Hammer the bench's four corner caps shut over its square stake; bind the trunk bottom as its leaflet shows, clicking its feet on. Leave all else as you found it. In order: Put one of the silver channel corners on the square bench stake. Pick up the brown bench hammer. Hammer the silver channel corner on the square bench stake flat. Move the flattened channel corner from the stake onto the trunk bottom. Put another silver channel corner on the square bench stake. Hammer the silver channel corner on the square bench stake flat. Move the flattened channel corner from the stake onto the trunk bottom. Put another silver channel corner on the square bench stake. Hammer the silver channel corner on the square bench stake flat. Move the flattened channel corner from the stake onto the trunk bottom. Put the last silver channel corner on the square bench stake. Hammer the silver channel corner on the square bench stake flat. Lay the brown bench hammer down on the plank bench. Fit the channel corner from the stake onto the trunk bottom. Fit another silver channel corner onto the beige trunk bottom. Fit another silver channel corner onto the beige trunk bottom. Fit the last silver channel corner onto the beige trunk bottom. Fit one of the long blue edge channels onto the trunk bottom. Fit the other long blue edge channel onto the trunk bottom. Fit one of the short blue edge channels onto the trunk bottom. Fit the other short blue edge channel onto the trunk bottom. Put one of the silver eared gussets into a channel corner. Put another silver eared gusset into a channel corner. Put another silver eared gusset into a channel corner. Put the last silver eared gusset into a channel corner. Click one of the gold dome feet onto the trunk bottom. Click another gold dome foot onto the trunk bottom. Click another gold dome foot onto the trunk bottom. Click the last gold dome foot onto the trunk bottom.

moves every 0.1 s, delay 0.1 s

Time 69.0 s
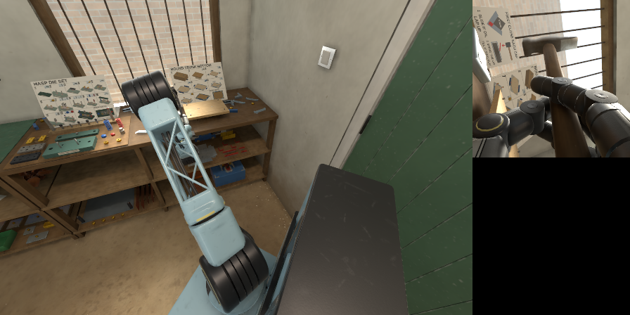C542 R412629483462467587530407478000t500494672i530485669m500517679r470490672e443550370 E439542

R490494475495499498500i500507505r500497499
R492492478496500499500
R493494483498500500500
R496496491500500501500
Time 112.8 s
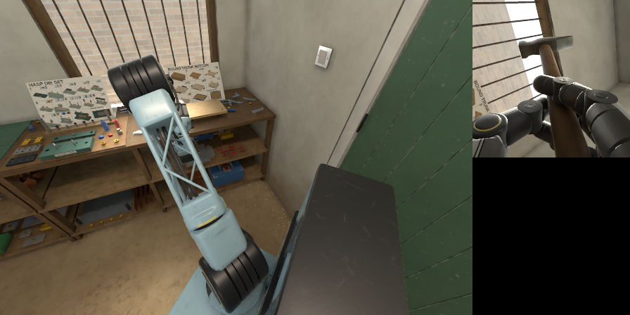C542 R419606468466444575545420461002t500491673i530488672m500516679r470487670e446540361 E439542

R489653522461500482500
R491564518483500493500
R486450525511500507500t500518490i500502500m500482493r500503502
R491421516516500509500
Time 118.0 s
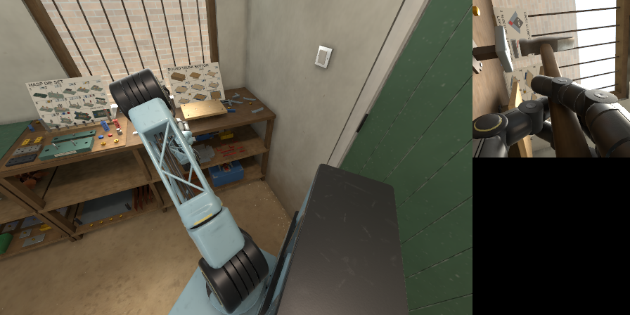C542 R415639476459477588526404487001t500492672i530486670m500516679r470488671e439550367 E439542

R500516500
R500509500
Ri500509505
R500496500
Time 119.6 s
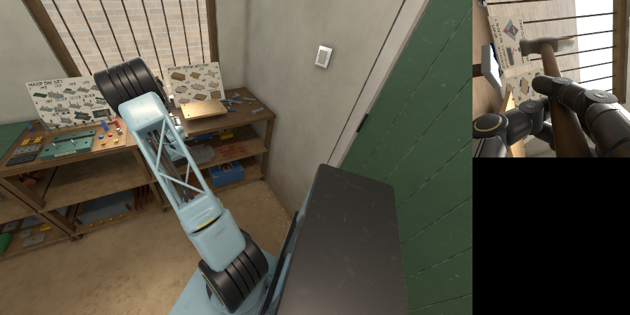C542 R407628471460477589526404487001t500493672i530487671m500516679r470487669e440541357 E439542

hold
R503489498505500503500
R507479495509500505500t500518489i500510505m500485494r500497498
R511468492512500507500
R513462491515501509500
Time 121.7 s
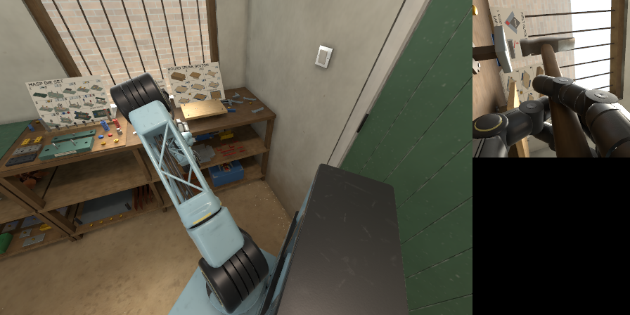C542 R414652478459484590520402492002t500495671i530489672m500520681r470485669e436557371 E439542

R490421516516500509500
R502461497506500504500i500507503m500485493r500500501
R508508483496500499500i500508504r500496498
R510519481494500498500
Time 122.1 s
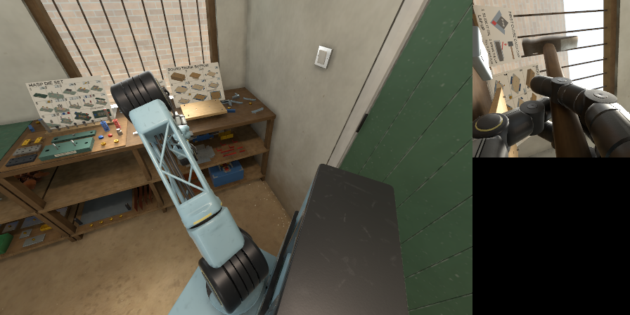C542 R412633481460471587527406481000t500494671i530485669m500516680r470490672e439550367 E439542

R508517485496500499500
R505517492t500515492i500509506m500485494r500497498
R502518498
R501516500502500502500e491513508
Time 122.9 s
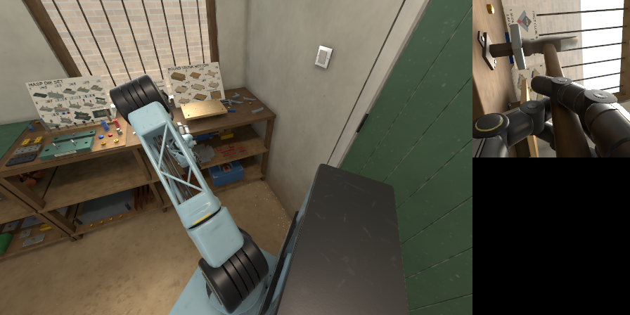C542 R415645476459478589523404487000t500494672i530486670m500517680r470488670e437554369 E439542

R497483498i500510505r500497498
R492480496
R486476494
R482470492
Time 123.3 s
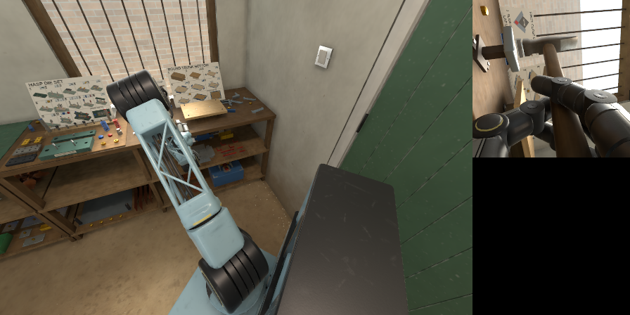C542 R413640475459479589523403487000t500494672i530486670m500517680r470487669e438550365 E439542

R483470491
R486475493t500515491i500511506
R491486496
R496493498
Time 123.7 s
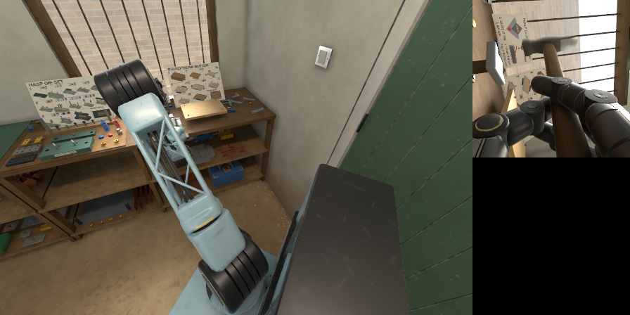C542 R406628472459479589523403487000t500495671i530486670m500517680r470487669e440541356 E439542

hold
hold
hold
hold
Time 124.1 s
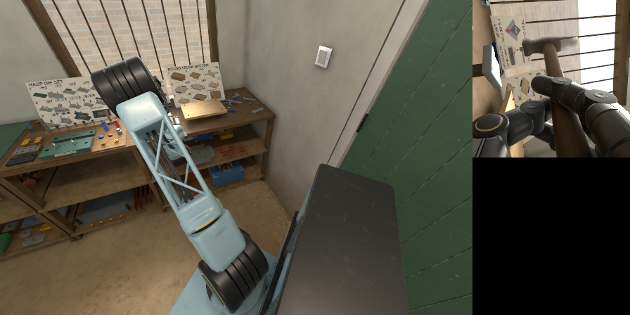C542 R406628471459479589523403487000t500495671i530486670m500517680r470487669e440540356 E439542

R504490498505500504500t500516490i500512506m500485494r500497498
R507480495508500506500
R512468492512500508500
R515460490515500509500
R519451488518500511500
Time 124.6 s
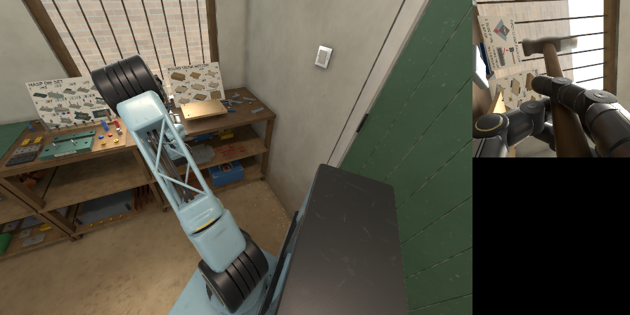C542 R409621470460471587527406480000t500495671i530486671m500517680r470486669e441539356 E439542

R521443486521500512500
R522441485522500512500i500513507
R521444486521500512500
R518451488519501511500
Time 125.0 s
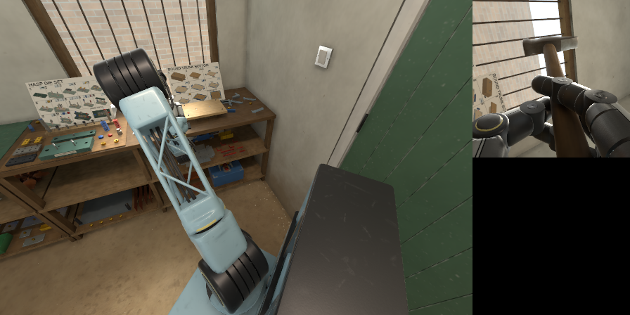C542 R418597463466444575540419457000t500495671i530486671m500517680r470486668e446535354 E439542

R515459490516501510500
R511470493512500507500
R507482497508500505500
R497510509499500501500
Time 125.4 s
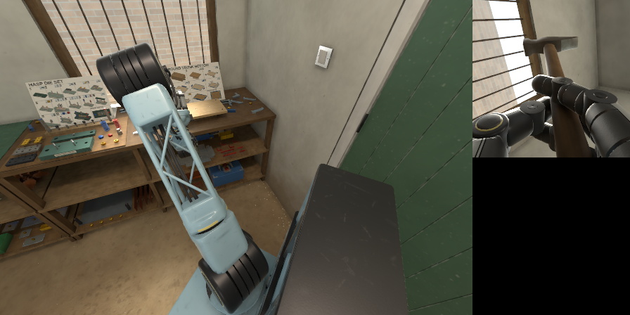C542 R424582459473429564546431444000t500495671i530487671m500517680r470486668e448533353 E439542

R488544522489499496500
R480592534476499490500
R477629540467499485500
R481657533460499481500
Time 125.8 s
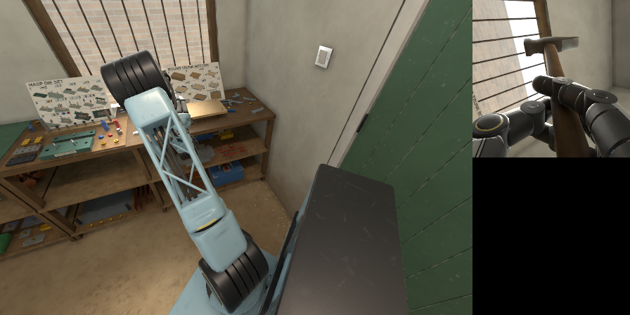C542 R420599467467442574542420456000t500495671i530487671m500518680r470485668e444539359 E439542

R489654521462500481500
R491558518485500494500e489515509
R486447525511500508500t500513493i500501500m500479491r500505504
R491424515515500509500
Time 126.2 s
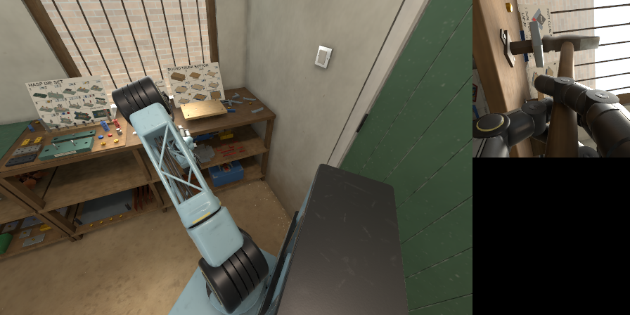C542 R412647480459482589524403491000t500496670i530488672m500519681r470485668e437554368 E439542

R504468496505500503500i500507503m500484493r500501501
R509510483496500498500t500514492i500509505r500496498
R511518481494500498500i500510506r500494497
R508516486496500499500
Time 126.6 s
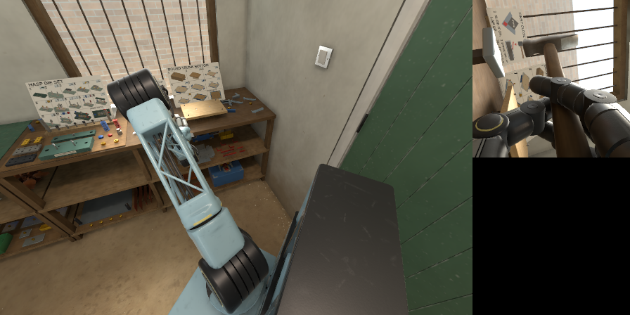C542 R413635480460476588526404486000t500495671i530485669m500517680r470490671e439549365 E439542

R504517493
R501517498i500511506m500485494
R501516499
R500509500
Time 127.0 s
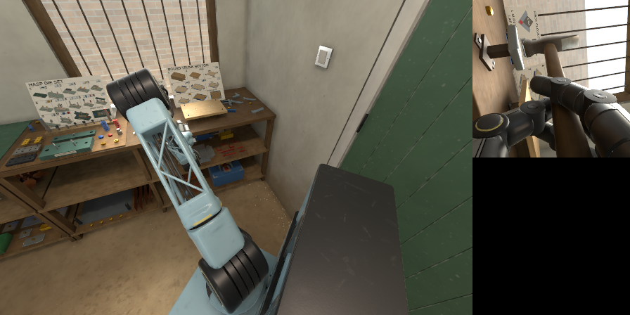C542 R415643476459482589523403491000t500495671i530485670m500517680r470487670e438550366 E439542

hold
R500495500
R499489500
R496483498t500515492i500512507r500497498
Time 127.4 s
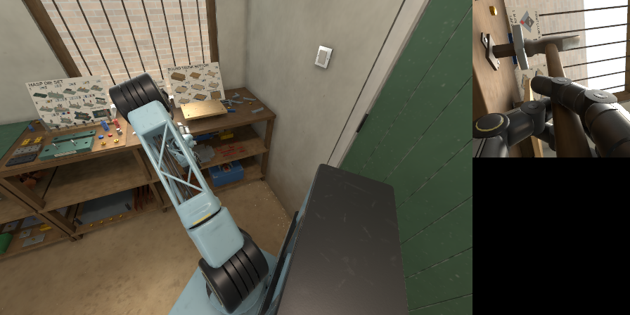C542 R415645476459481589524403491000t500495671i530486670m500517680r470486670e438551367 E439542

R492479496
R487474494
R483469492
R483471492
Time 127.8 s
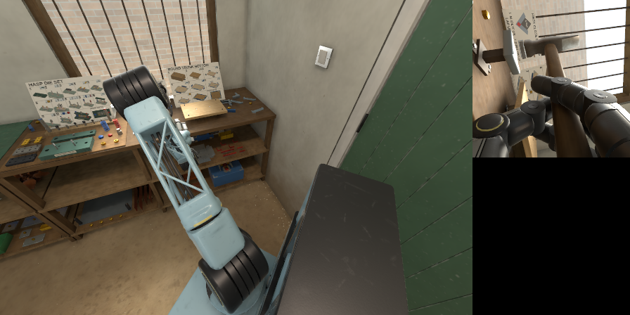C542 R412638474459482589523403491000t500495671i530486671m500517680r470486669e439546362 E439542

R486477493
R492486496
Rt500515491i500513507r500497498
hold
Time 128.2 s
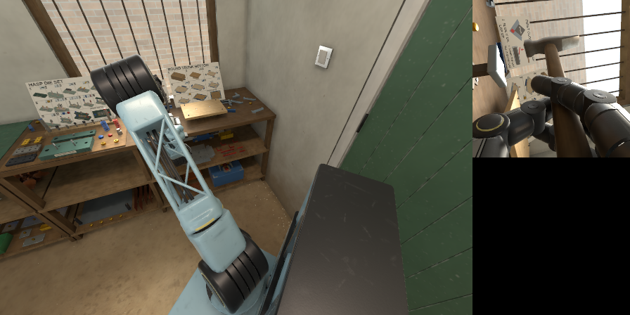C542 R406628472459482589523403491000t500496671i530486671m500517680r470486669e441539355 E439542

hold
R494489507501499503500
R487479515499499503500
R479465524498498503500i500514507m500485494r500497498
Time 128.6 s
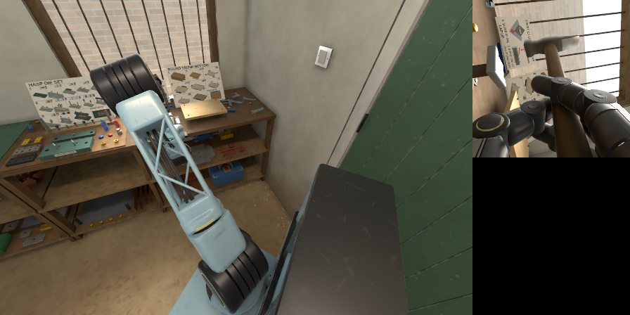C542 R406628472459483589524403492000t500495671i530486671m500517680r470485668e441539355 E439542

R474455528497498502500
R472444531495498499500
R473438529494498497500
R477435524494498495500
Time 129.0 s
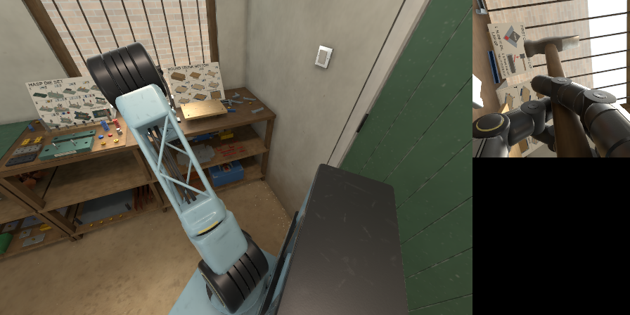C542 R394608485456491589521402501000t500496671i530486671m500517680r470484667e449529347 E439542

R482438519493498494500t500516490i500515507
R489442512492499492500
R495447507491500491500
R502455502490501491500
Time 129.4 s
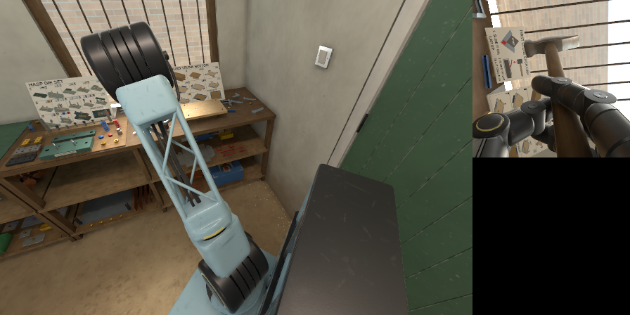C542 R387587492454505589511401511000t500496671i530486671m500518680r470484667e455522340 E439542

R507461498489501491500
R514469492488502489500
R520475488487503488500
R525485483486504488500
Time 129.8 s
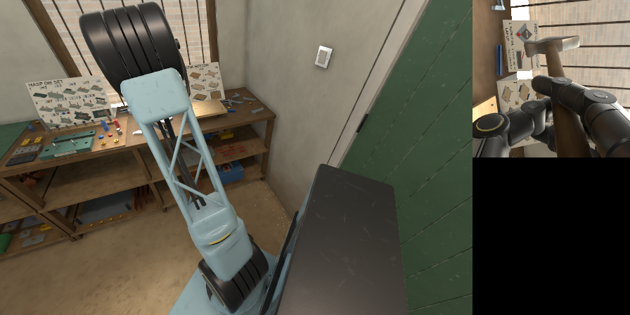C542 R390573492459528587494404529000t500496671i530487671m500518680r470484667e464516332 E439542

R529492479485504487500t500516489i500516508
R531502473483504486500
R531510467482503485500
R534517461480503485500
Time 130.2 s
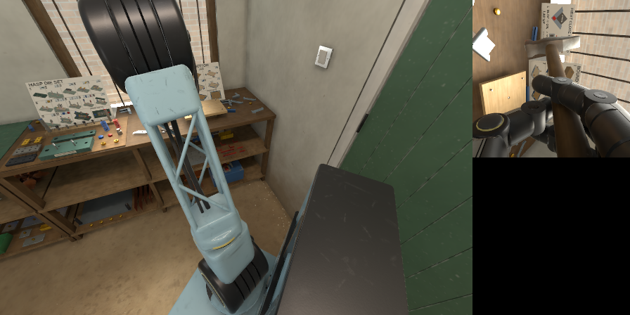C542 R403571481475559577474419553000t500496671i530487672m500518680r470484667e471511325 E439542

R537521456479504484500
R541524451477506484500
R542526447476508484500
R541525447476512486500
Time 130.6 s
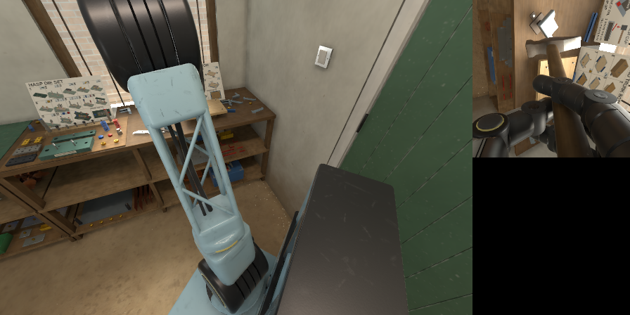C542 R420581463496583556462447576000t500496670i530488672m500519681r470484667e473510321 E439542

R539521449479516489500t500516490i500513506
R533517456483516491500
R526513463486513492500
R519508472489508493500i500511506m500481493
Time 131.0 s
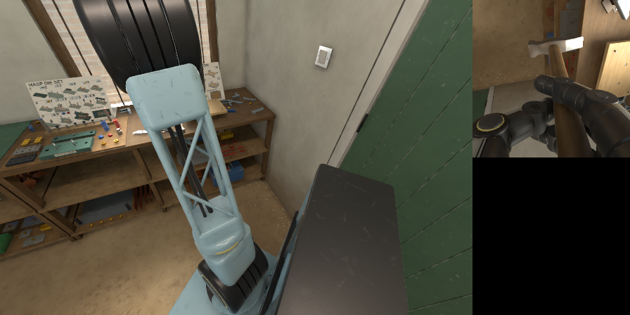C542 R435590443519594530472476593000t500498670i530489673m500521681r470483667e473509320 E439542

R513505480492505494500
R507502489
hold
R500500500t500514491i500509504m500479492
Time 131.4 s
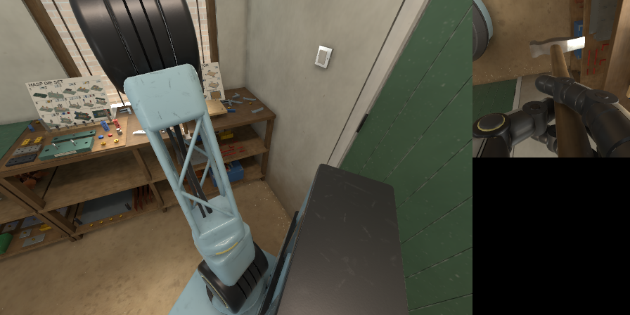C542 R441592436527594520477486596000t500498670i530490674m500521681r470483667e473509320 E439542

R500499500499500500500
R500499500499500499500r500500501
hold
hold
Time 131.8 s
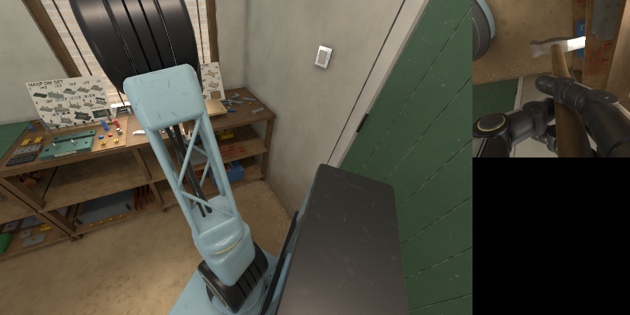C542 R441592436528594519477488596000t500498670i530490674m500521681r470484668e472510320 E439542

R499498499500500500500
Ri500508504m500478492r500499498
B501500500
R500498500500500500500 B506500500
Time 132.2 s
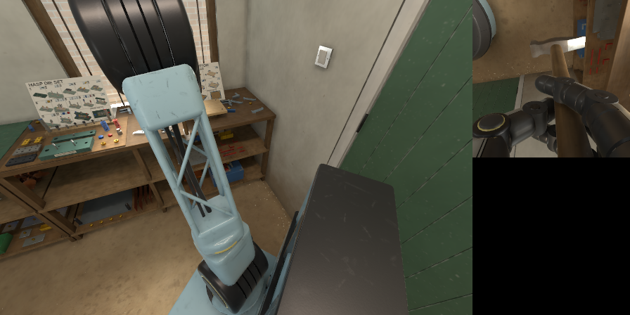C542 R441592436528594518477488597000t500498670i530490674m500521681r470483667e471510321 E439542

B514500499
B522500497
Ri500508503r500500501 B529500496
B536500495
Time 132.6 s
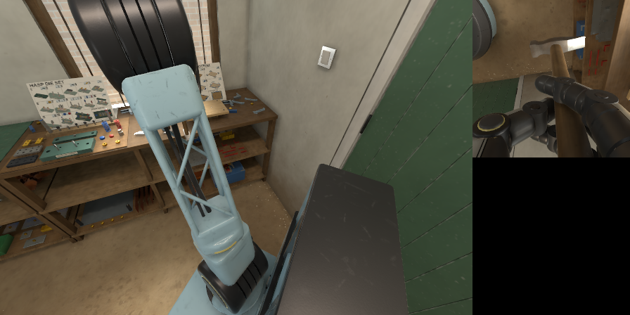C542 R441592436528594518477489597000t500498670i530490674m500521681r470483666e471510321 E439542

B543500494
B550500494
B555500493
B560499493
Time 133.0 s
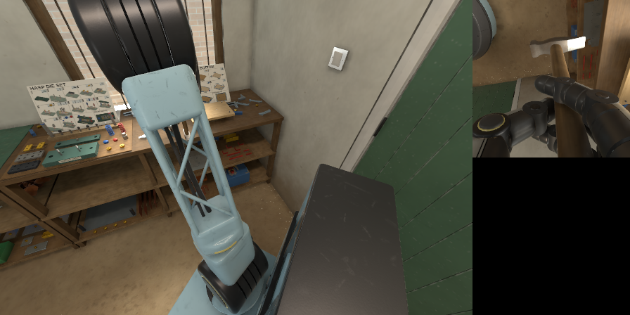C542 R440592436528594518477489597000t500498670i530490673m500521681r470484668e471510321 E439542

B565499492
B569499494
B572500494
B574499493
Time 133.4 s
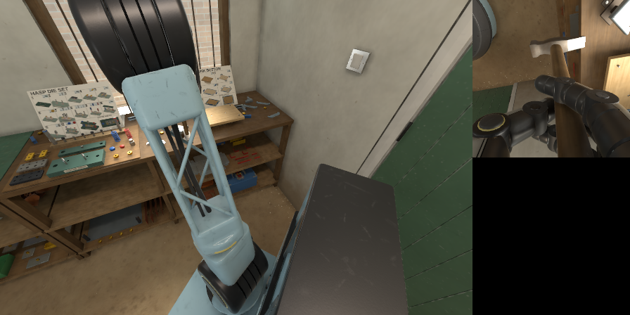C542 R441592436529594518477489597000t500498670i530490673m500521681r470484668e468510323 E439542

B576499491
B577499492
B577500494
B575500493
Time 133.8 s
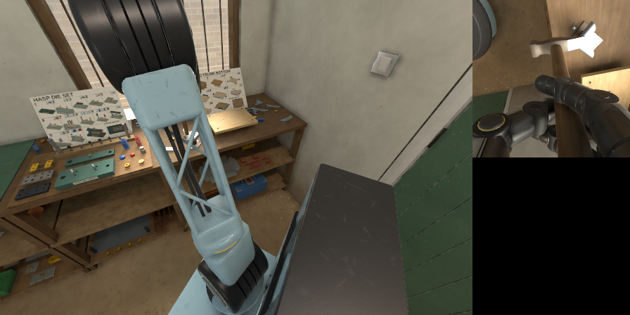C542 R441592436529594518477489597000t500498670i530490673m500521681r470484668e471510321 E439542

B573499492
B571499491
B568499493
B564500494
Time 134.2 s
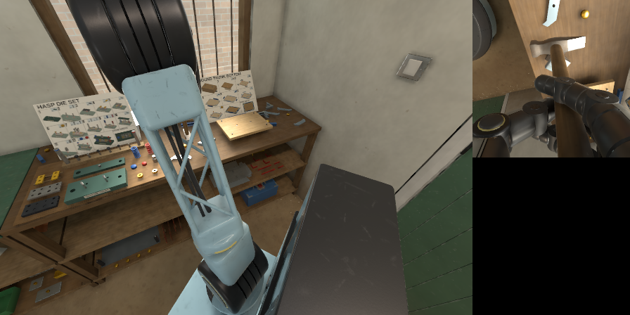C542 R441592436529594518477489597000t500498670i530490673m500521681r470484668e468510322 E439542

B560500495
B554500494
B548500494
B542500495
